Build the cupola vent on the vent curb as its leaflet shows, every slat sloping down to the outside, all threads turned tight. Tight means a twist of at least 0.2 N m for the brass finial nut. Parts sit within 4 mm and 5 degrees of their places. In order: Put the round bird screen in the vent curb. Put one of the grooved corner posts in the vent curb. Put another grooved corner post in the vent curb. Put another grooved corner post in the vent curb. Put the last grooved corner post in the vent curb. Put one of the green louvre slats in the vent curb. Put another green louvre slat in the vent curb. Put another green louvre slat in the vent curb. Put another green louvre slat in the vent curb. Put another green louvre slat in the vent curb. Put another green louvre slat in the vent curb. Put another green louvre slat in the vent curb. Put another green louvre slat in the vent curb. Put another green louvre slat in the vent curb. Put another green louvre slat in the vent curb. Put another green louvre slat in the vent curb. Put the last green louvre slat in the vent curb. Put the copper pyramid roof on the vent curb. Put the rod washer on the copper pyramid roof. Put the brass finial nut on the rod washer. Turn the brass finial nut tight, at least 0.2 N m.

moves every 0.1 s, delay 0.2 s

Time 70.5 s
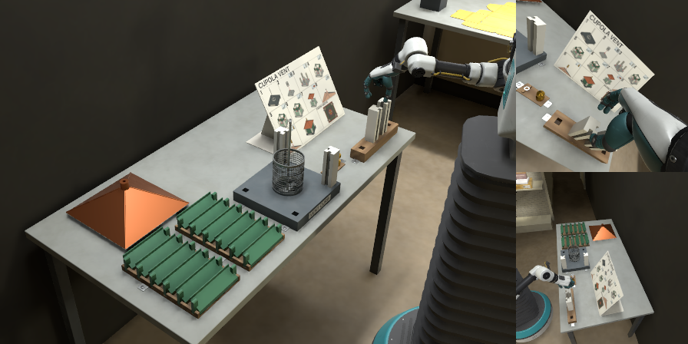C536 R609752715500600500419500558049t515515625i524578625m506579626r490540566l479539559e706714683

R500506500
R499502499500500500500
R500500499
hold
hold
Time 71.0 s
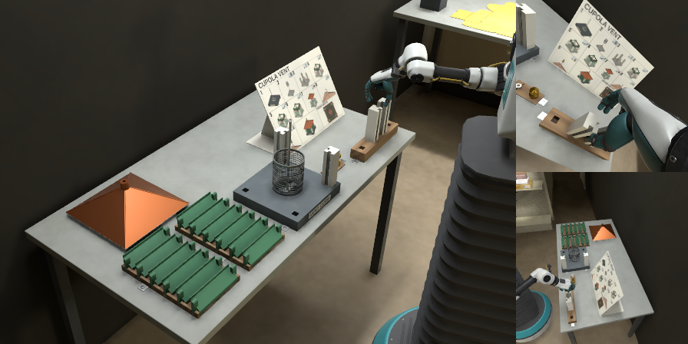C536 R610756717500600500420500561049t515515625i524578625m506579626r490540566l479539559e707717681

hold
hold
R499499499
R498499499
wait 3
R498504499
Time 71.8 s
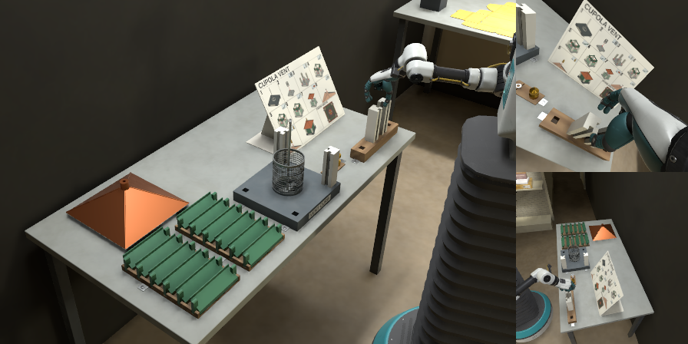C536 R609756717500600500420500561049t515515625i524578625m506579626r490540566l479539559e706717680

R496510498
R497515498
R498517498
R499515499
R499510499
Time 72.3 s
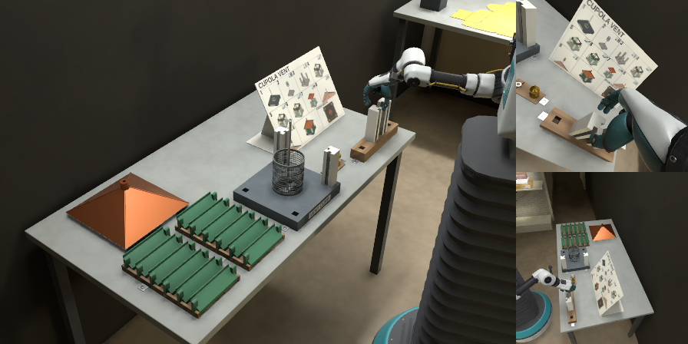C536 R608761717500600500420500561049t515515625i524578625m506579626r490540566l479539559e704721677

R500504499
hold
hold
hold
Rt500505500i500495500m500495500
hold
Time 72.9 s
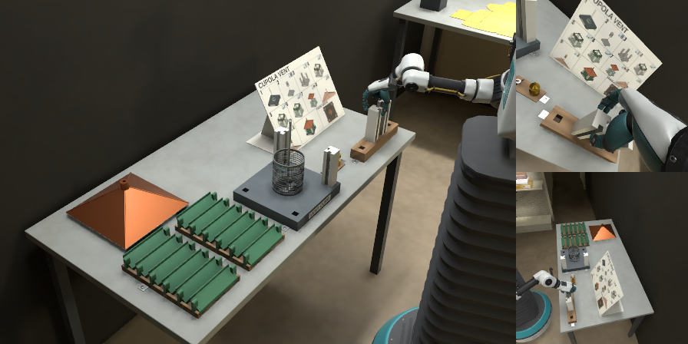C536 R608765717500600500420500561049t515515625i524578625m506579626r490540566l479539559e703724674

Rt500505500i500495500m500495500
Rt500505500i500495500m500495500
Rt500504500i500495500m500495500
Rt500504500i500495500m500495500
Rt500500499i500501500m500494500
